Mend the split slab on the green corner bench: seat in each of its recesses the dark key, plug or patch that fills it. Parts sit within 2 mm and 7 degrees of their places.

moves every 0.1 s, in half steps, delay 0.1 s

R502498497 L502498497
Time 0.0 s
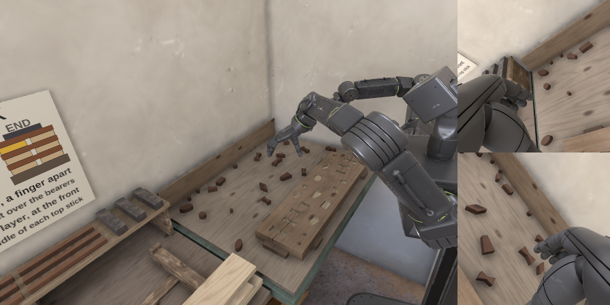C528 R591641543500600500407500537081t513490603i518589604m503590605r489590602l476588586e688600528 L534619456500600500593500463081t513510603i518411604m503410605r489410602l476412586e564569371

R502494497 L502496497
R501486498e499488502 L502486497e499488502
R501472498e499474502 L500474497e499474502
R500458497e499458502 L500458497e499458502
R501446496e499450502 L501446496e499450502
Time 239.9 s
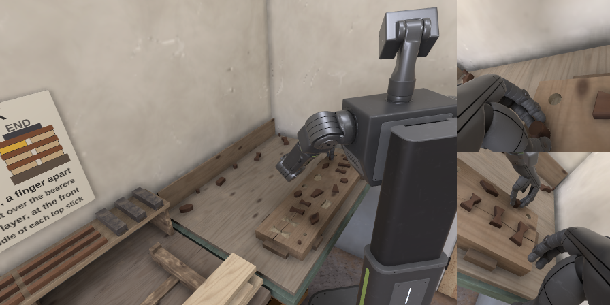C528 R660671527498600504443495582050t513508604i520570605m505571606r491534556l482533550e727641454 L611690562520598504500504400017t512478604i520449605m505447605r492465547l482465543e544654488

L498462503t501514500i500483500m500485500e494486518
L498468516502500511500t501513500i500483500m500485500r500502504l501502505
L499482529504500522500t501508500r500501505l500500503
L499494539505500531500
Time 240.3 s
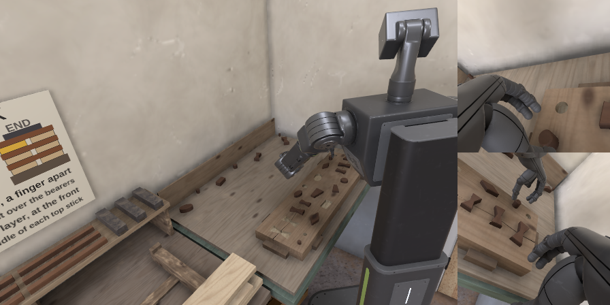C528 R660671527498600504443495582050t513508604i520570605m505571606r491534556l482533550e727641454 L611685564517598504499504400046t512491604i520432605m505432605r492466551l482466547e543653491

L500498542507498532500l500500501
L499498529505498523500r500500502l501501502
Ll501501502
hold
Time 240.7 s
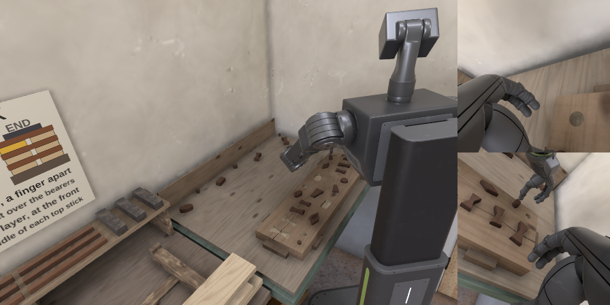C528 R660671527498600504443495582050t513508604i520570605m505571606r491534556l482533550e727641454 L610685570502600507499507400050t513492604i520430605m505430605r492467554l482466548e549649497

hold
hold
hold
L498504499498500499500
L497510500
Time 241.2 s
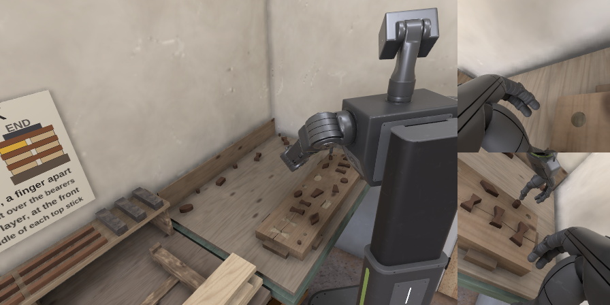C528 R660671527498600504443495582050t513508604i520570605m505571606r491534556l482533550e727641454 L610685571500600508499508400050t513492604i520430605m505430605r492467555l482467550e550648497

L496518499
L496524499
L494528498
L495532497
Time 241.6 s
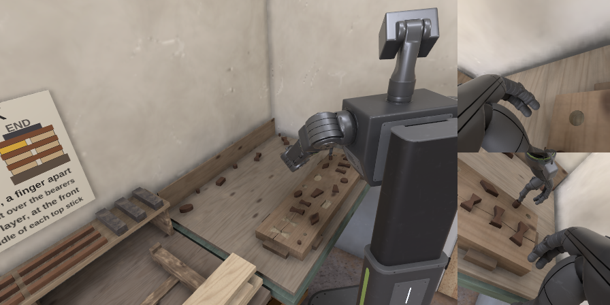C528 R660671526498600504443495582050t513508604i520570605m505571606r491534556l482533550e727641454 L610687571501600507499507400048t513491604i520430605m505430605r492467555l482467550e550649497

L495528497t499504501
L497528498t499506501
Lt499507502
Lt498509502
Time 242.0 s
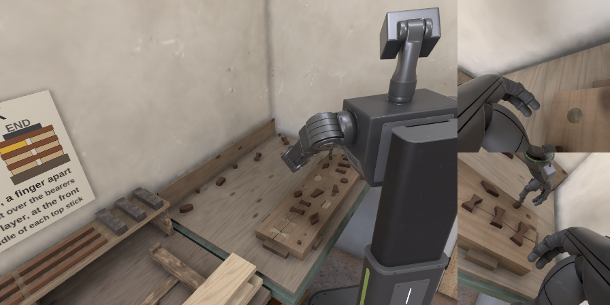C528 R660671526498600504443495582050t513508604i520570605m505571606r491534556l482533550e727641455 L610688571501600506499506400044t513487603i520430605m505430605r492467555l482467550e551649497

hold
Lt498510501
L495516497t499511501
L495496497t499512500
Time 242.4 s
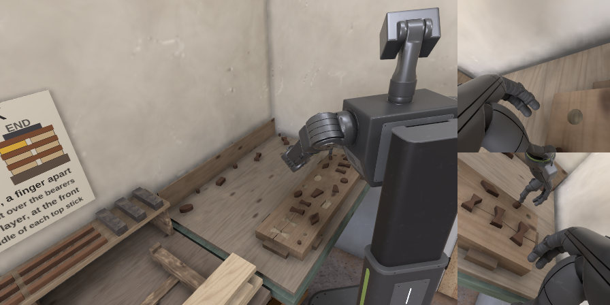C528 R660671526497600504443495582050t513508604i520570605m505571606r491534556l482533550e727641455 L610688571501600505499505400045t513487604i520430605m505430605r492467555l482467550e551649497

L497484498t498513500
L500484497t498514500
L502486494
Lt500498500
